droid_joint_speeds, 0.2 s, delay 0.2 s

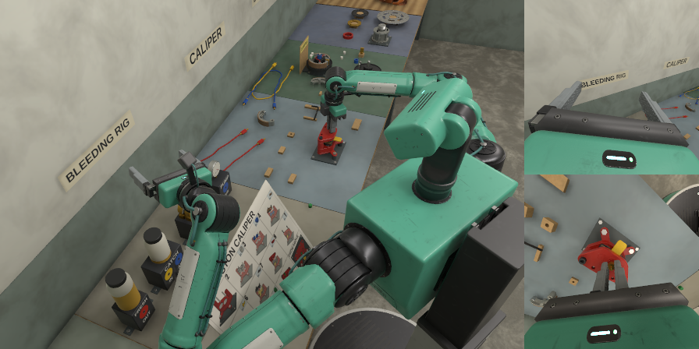R joints 83 48 -81 95 -94 93 152, 621 -274 120, 0 1 -100, -97 26 0, 11. L joints 9 74 45 142 57 -77 -150, 444 438 499, 99 9 -7, 7 -97 -22, 110. Torso joints 631. Base. Camera -224 613 1099, 59 -39 -71, -60 -80 -6

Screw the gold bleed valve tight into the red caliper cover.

[0.00, 0.00, 0.00, -0.01, 0.00, 0.00, 0.01, 0.81, 0.00, 0.00, 0.00, 0.00, 0.00, 0.00, 0.00, 0.00, 0.000, 0.000, 0.000, 0.00]
